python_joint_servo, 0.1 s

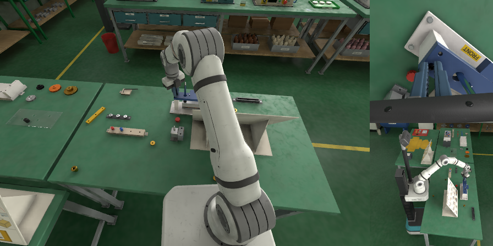R joints -17 48 79 -6 55 167, 672 172 132, 0 -9 -100, 55 -83 7, 8. Torso joints 591. Base. Head -2 53. Camera -3 147 764, 60 -2 -80, -4 -100 0
arm.servo_j([-0.304, 0.846, 1.374, -0.101, 0.954, 2.923])
arm.gripper.move(0.008)
torso.move(0.591)
base.move(0.000, 0.000, 0.000)
head.move(-0.036, 0.932)

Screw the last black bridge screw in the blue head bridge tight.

arm.servo_j([-0.307, 0.849, 1.370, -0.102, 0.956, 2.924])
arm.gripper.move(0.000)
head.move(-0.034, 0.932)
